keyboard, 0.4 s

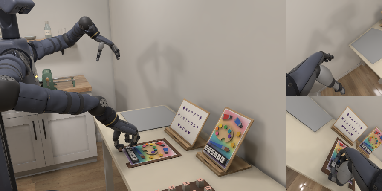R -79 484 900, 0 100 0, 94 0 35, 11, tips 18 29 107, 18 63 108, 7 45 63, -10 42 56, -22 42 51. L -208 215 1455, 0 100 0, -95 0 -30, 96, tips 15 12 123, 21 -106 124, 4 -106 125, -13 -107 122, -28 -104 102. Camera 495, -1 29 96, 100 4 0

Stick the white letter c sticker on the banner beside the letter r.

R> a7 f5 s6 z3 thumb -1 -1 -1 index 0 2 -1 middle 0 0 8 ring 0 -2 8 little 0 -1 6
